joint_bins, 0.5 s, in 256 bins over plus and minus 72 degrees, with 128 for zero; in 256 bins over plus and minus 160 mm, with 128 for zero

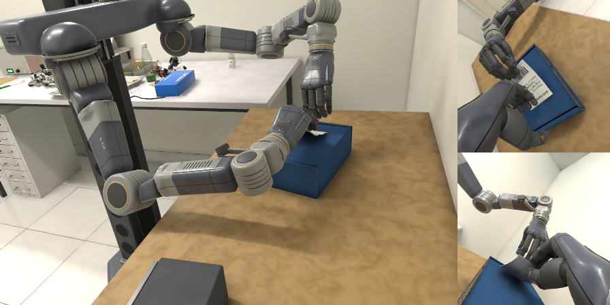R joints 27 43 -35 65 116 -76 -80, 555 -36 891, 12 84 -52, 8 52 85, 0, tips 15 43 123, 20 54 125, 4 54 126, -12 50 121, -28 51 109. L joints 21 82 -62 64 86 -93 -58, 570 90 894, 14 22 -97, 8 97 23, 48, tips 15 -15 125, 21 -78 126, 4 -78 126, -12 -78 122, -27 -81 110. Torso joints 439. Base. Camera 788 -777 1246, -45 77 -46, 89 45 -12

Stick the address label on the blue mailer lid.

129 126 129 125 128 125 124 0 128 128 128 128 128 128 128 128 128 128 128 128 128 128 128 126 123 122 130 126 135 130 127 128 128 128 128 128 128 128 128 128 128 128 128 128 128 128 128 128 128 128
